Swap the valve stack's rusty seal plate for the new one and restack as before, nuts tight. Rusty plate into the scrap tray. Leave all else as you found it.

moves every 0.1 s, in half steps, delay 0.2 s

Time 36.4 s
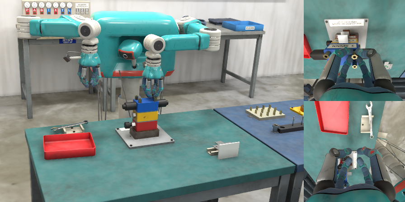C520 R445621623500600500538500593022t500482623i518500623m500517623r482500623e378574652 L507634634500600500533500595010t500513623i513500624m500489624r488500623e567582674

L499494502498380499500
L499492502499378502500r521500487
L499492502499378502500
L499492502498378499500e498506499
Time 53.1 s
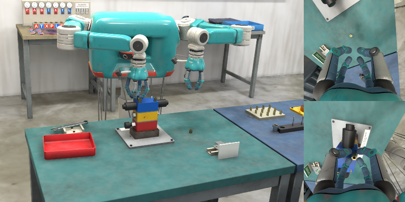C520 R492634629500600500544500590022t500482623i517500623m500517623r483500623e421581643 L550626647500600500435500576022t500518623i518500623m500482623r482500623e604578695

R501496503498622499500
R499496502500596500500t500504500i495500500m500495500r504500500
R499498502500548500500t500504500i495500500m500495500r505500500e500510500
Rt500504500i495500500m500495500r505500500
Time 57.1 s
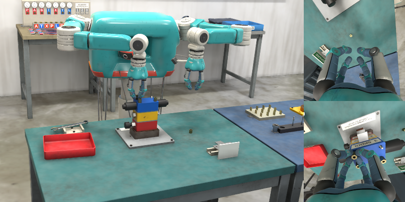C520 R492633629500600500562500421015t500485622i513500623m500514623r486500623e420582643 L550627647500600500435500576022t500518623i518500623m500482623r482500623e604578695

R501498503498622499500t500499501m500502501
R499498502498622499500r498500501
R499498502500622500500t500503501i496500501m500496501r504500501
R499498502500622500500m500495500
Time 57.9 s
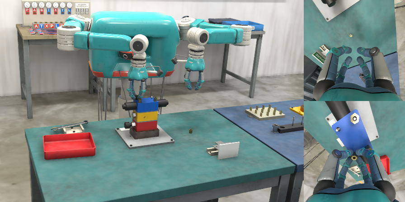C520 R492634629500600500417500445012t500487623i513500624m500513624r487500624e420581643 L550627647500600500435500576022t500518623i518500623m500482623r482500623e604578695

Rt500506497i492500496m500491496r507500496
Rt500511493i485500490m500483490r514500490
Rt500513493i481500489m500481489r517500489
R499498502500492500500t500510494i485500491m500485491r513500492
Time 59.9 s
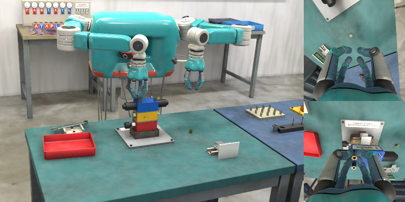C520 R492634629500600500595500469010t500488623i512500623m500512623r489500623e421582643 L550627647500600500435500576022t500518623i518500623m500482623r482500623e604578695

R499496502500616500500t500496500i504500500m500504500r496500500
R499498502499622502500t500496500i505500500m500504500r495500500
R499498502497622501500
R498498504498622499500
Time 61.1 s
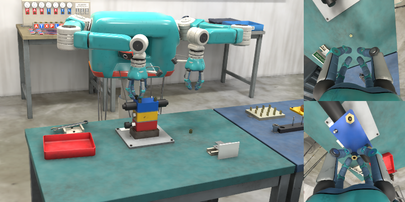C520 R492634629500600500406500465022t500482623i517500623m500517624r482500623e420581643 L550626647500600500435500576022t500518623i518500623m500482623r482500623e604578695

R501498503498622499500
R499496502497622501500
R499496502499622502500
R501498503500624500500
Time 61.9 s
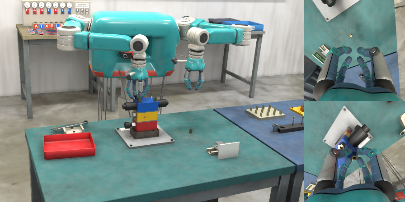C520 R492634629500600500486500599022t500482623i518500623m500517624r482500623e420582643 L550627647500600500435500576022t500518623i518500623m500482623r482500623e604578695

R499498502500622500500
R499498502500622500500t500505500i496500500m500495500r505500500
R499498502499622502500t500506500i495500500m500494500
R499498502499614502500r506500500
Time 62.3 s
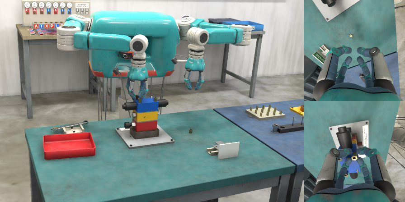C520 R492634629500600500569499572022t500482623i518500623m500517624r482500623e420582643 L550627647500600500435500576022t500518623i518500623m500482623r482500623e604578695

R501498503498572499500t500506500i495500500m500494500r505500500
R499498502498528499500t500506500i495500500m500493499r506500500
Rt500501499i499500500m500495499r501500499
Rt500506496i492500496m500491495r509500495
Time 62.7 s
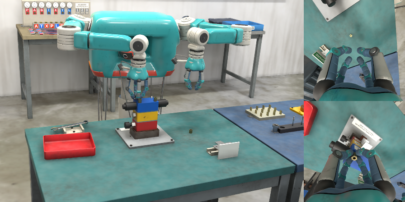C520 R492634629500600500599500515010t500488624i513500624m500512624r487500624e420581643 L550627647500600500435500576022t500518623i518500623m500482623r482500623e604578695

R499498502502492501500t500511493i485500491m500483490r517500490
R499498502502454501500t500515491i480500487m500479485r522500486
R499496502500412500500i481500488m500479486r520500487
R499496502500390500500m500480487r519500488
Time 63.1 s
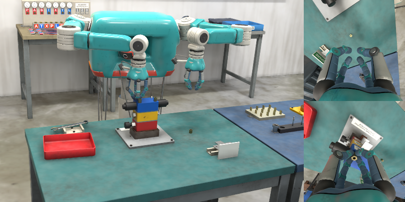C520 R492634629500600500598500520008t500489623i512500623m500511624r489500623e421581643 L550627647500600500435500576022t500518623i518500623m500482623r482500623e604578695

R499494502500386500500i482500489
R499494502501386498500
R499494502501386498500
R499492502500386500500
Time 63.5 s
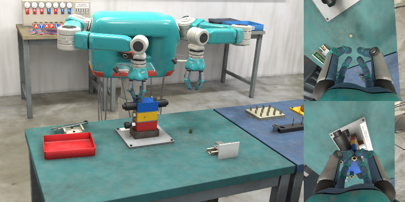C520 R492634629500600500554500584007t500489623i511500623m500510623r489500623e421582643 L550627647500600500435500576022t500518623i518500623m500482623r482500623e604578695

R499492502500386500500
R499492502500386500500
R499490502500386500500
R499490502500386500500
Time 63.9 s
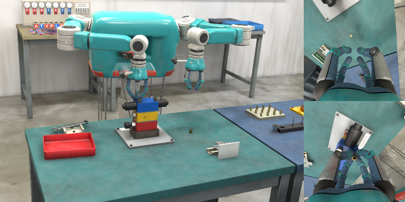C520 R492634629500600500474500597007t500489623i511500623m500510623r489500623e420582643 L550627647500600500435500576022t500518623i518500623m500482623r482500623e604578695

R499490502500386500500
R499490502501386498500
R499490502501386498500
R499490502500386500500
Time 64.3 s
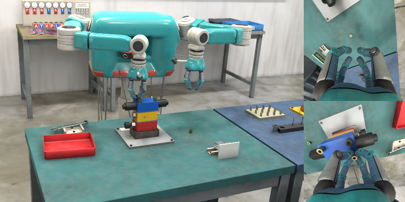C520 R492634629500600500411500545008t500489623i511500623m500510623r489500623e420582643 L550627647500600500435500576022t500518623i518500623m500482623r482500623e604578695

R499490502500386500500
R500492504500386500500
R499498502502386501500
R499498502502386501500
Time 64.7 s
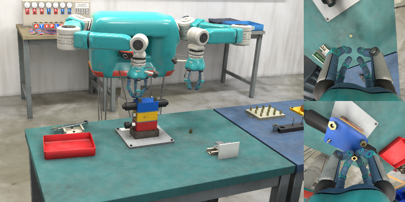C520 R492633629500600500407500464007t500489623i511500623m500510623r489500623e420581643 L550626647500600499435500576022t500518623i518500623m500482623r482500623e604578695

R499498502500386500500
R500498504500386500500
R499498502500386500500
R499498502502386501500
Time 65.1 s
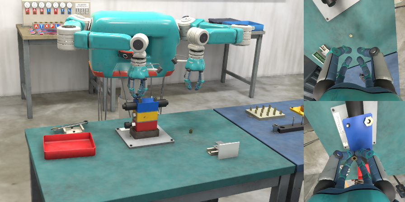C520 R492633629500600500464500407007t500489623i511500623m500510623r489500623e421581643 L550627647500600500435500576022t500518623i518500623m500482623r482500623e604578695

R499496502502386501500
R501496503500386500500
R501496503501394498500
R499496502500432500500
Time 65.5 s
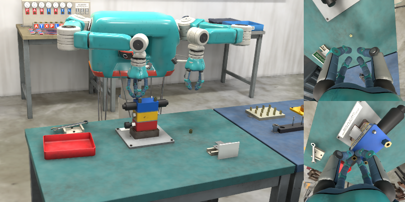C520 R492633629500600500545500411007t500489623i511500623m500510623r489500623e421581643 L550627647500600500435500576022t500518623i518500623m500482623r482500623e604578695

hold
R499496502500496500500
hold
hold
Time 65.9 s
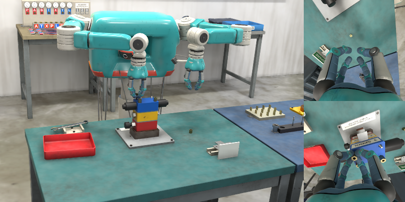C520 R492633629500600500577500436007t500489623i511500623m500510623r489500623e421581643 L550627647500600500435500576022t500518623i518500623m500482623r482500623e604578695

hold
hold
hold
R498498504
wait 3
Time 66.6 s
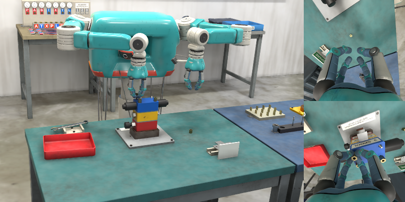C520 R492633629500600500577500436007t500489623i511500623m500510623r489500623e420581643 L550627647500600500435500576022t500518623i518500623m500482623r482500623e604578695

R496476503 L475496488500512500500
R487456505500502500500 L446496474500526500500
R453462511500514500500 L416496458501546498500
R419482517500530500500 L396496449501562498500
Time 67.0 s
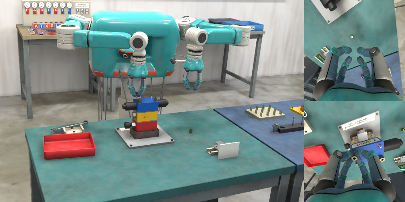C520 R491628629500600500577500436007t500489623i511500623m500510623r489500623e419579643 L545626644500600500442500582022t500518623i518500623m500482623r482500623e600578691

R394496523500550500500 L383494443498576499500
R386504526500570500500 L386496442497586501500
R389524525500586500500 L402500449500590500500
R399548523500598500500 L421504461500590500500
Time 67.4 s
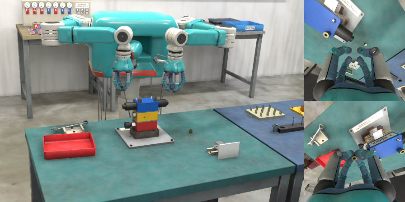C520 R471627633500600500550500413007t500489623i511500623m500510623r489500623e398578645 L522626632500600500492500600022t500518623i518500623m500482623r482500623e577579678

R423578519502604501500 L451514477499582502500
R450600512501606503500 L478524490497572501500t500496500i496500500m500504500r504500500
R479612508499604502500 L496532498498554499500
R491616505497598501500 L500532500500536500500t500496500i496500500m500505500r505500500
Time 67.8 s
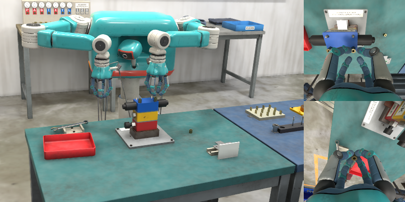C520 R454643636500600500478500403007t500489623i511500623m500510623r489500623e382585650 L510630626500600500550500587021t500517623i517500623m500483623r482500623e564580674

R496612503498584499500 L499518502500518500500t500495500i495500500m500505500r505500500
R499600502498568499500 L499504502i495500500m500505500r505500500
R501576503500544500500 Lt500501500i495500500m500505500r505500500
R499552502500524500500 Li500500499m500500499r505500500
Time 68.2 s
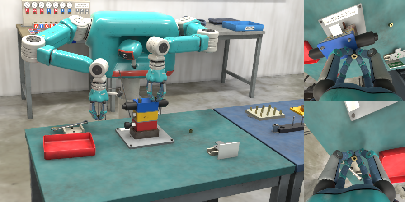C520 R453667637500600500425500434007t500489623i511500623m500510623r489500623e383599651 L510634625500600500564500577012t500513624i513500623m500487624r488500623e564583674

R499534502 Lt500496498i495500498m500505498r504500498
R499524502 Lt500489496i488500494m500511494r511500494
L501498503t500485493i481500489m500518489r517500488
R499508502 Lt500489494i484500491m500515491r514500491
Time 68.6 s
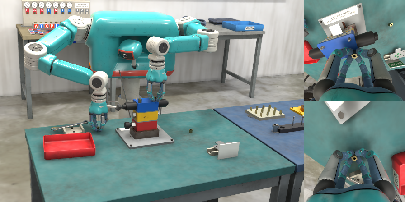C520 R453676637500600500418500443007t500490623i511500623m500510623r489500623e384604652 L510634625500600500564500577011t500513623i512500623m500488623r490500623e564583674

R499508502500500500500 Li484500491m500517490r514500491
Lt500489494i483500490
Rt500510494i486499492m500484491r514499492 L499496502500492500500t500486492i478500486m500522486r519500488
R499504502t500503499i495500498m500494498r505500498 L499496502500450500500t500476483i466500472m500534472r531500474
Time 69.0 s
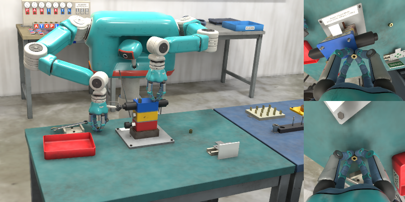C520 R453676637500600500418500443007t500490623i511500623m500510623r489500623e383605652 L510634625500600500564500577009t500511623i512500623m500489623r490500623e564583674

R499500502t500499500i501500500m500501500r499500500 L499496502499406502500t500469473i459500456m500541456r539500458
R499498502t500498500i502500500m500502500r498500500 L499496502499384502500t500469473i458500455
R499498502t500497500i503500500m500503500r497500500 L496496503497378501500m500540458r537500461
Rt500496500i504500500m500504500r496500500 L495494502498376499500t500470475m500539459r535500463
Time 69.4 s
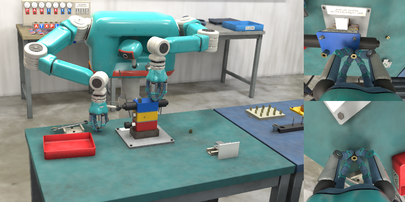C520 R453676637500600500418500443010t500488623i513500623m500512623r487500623e383604652 L511635625500600500512500599005t500510622i513500623m500491622r494500621e564583674

R499492502t500495500i505500500m500506500r495500500 L493494501498376499500
R499470502t500495500m500506500 L494494499497376501500
R499442497t500497500i502500500m500503500 L495494497497378501500
R500420491500502500500t500499500r499500500 L495494496497378501500
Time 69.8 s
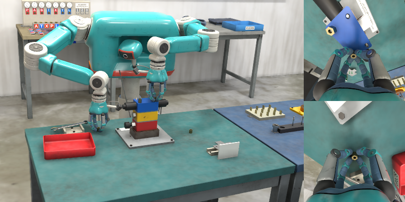C520 R453674637500600500418500443020t500483623i517500623m500517623r483500623e383603652 L511635626500600500430500571005t500510622i513500623m500491622r494500621e565583674

R498410486500512500500 L495494496498376499500
R500418476500548500500 L496494494498376499500
R499434469500586500500 L499494493497376501500
R499444460500604500500 L501494494497376501500i457499454m501539458r535499464
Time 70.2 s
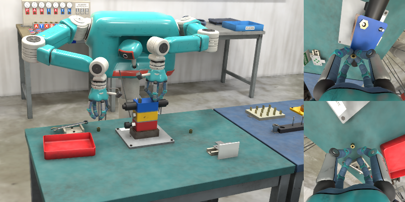C520 R453656634500600500410500456023t500482623i518500623m500518623r482500623e382595651 L510635627500600501400500491005t500509622i513500623m500491622r494500621e564583674

R499446455499606502500 L501494494498376499500
R500446453499608502500 L503494495498376499500e496504498
R499448455500608500500e512474493 L504494495498376499500t501471475i457499454m501539458r535499465
R499448455498608499500 L506494496498376499500t501471475i457499453m501539458r535499465
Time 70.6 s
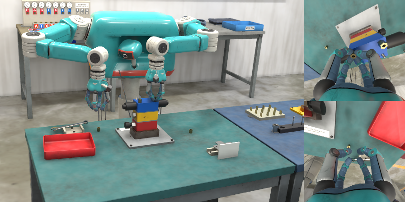C520 R453645625500600500405500532023t500482623i518500623m500518623r482500623e384590650 L509635626500600500445500417005t500509622i513500623m500491622r494500621e564583674

R500448453497606501500 L506494496498376499500t501471475i457499453m502539458r535499465
R501450456499606502500 L507494499498376499500t501471475i457499453m502539458r534499465
R501448456499608502500 L507494499498376499500t501471475i457499453m502539458r534499465
R499450460497608501500 L506494501498376499500t501471475i457499453m502539458r534499466e504508502
